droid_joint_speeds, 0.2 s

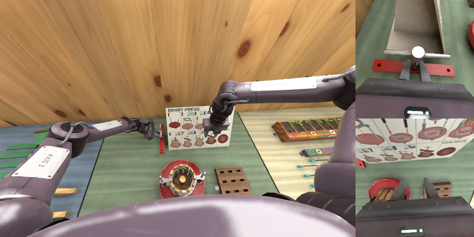R joints 107 46 -126 110 -64 3 -27, 439 -219 220, 0 0 -100, -2 -100 0, 44. L joints 67 19 -125 46 -8 43 -126, 566 65 46, -1 -71 -71, -100 2 0, 18. Torso joints 894. Base. Camera 132 -8 778, 61 -6 -79, -10 -99 0

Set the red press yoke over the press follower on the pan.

[0.00, 0.00, 0.00, 0.00, 0.00, 0.00, 0.00, 0.60, -0.01, -0.01, 0.00, -0.03, 0.00, 0.02, 0.00, 1.00, 0.000, 0.000, 0.000, 0.00]
